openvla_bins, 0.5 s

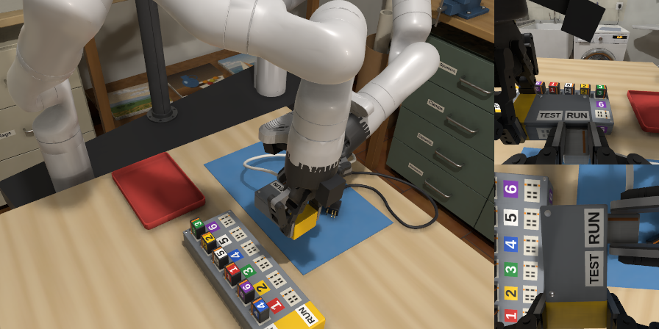R 87 84 733, -4 72 69, 79 -40 46, 49. L 83 20 792, -73 65 -20, -62 -52 59, 24. Camera 653, 0 -76 -65

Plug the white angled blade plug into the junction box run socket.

126 132 122 127 121 127 119 136 121 136 130 130 126 0
